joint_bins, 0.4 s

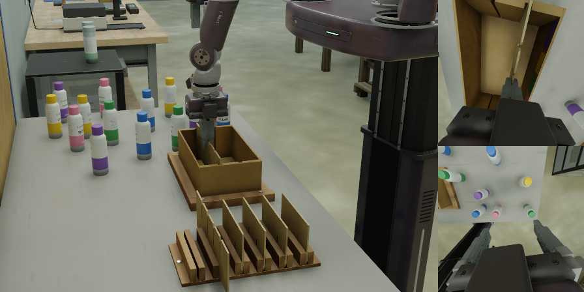R joints 60 14 39 96 0 31 -60, 239 -500 302, 0 0 -100, 0 -100 0, 94. L joints -38 66 18 76 1 20 117, 400 -75 99, -1 0 -100, 99 -16 -1, 2. Torso joints 946. Base. Camera 906 1162 625, -37 -85 -37, -92 40 0

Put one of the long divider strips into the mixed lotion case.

128 128 128 128 128 128 128 255 128 140 128 118 128 126 128 0 128 128 128 128
